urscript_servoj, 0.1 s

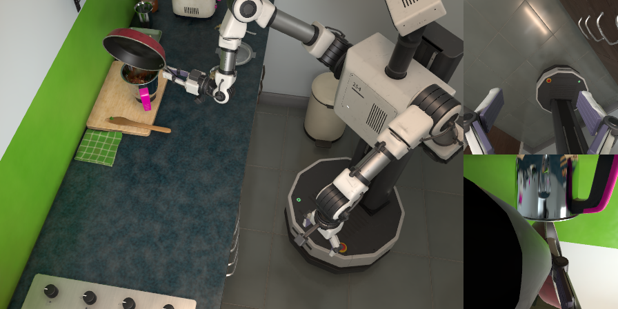R joints 133 27 118 -145 -94 -24, 575 -552 182, 52 -85 5, 85 52 -5, 14. L joints 150 0 95 0 -55 0, 564 247 189, 0 0 -100, 0 -100 0, 96. Torso joints 601. Camera 1074 529 1384, -33 -45 -83, -81 58 0
servoj([2.3247, 0.4744, 2.0585, -2.5386, -1.6419, -0.4207]) # right
rq_move(219) # right
servoj([2.6158, 0.0000, 1.6516, -0.0011, -0.9621, 0.0008]) # left
rq_move(0) # left
set_torso([0.601])

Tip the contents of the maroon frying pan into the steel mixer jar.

servoj([2.3326, 0.4714, 2.0613, -2.5145, -1.6657, -0.2549]) # right
rq_move(254) # right
servoj([2.6162, 0.0005, 1.6526, -0.0013, -0.9613, 0.0007]) # left
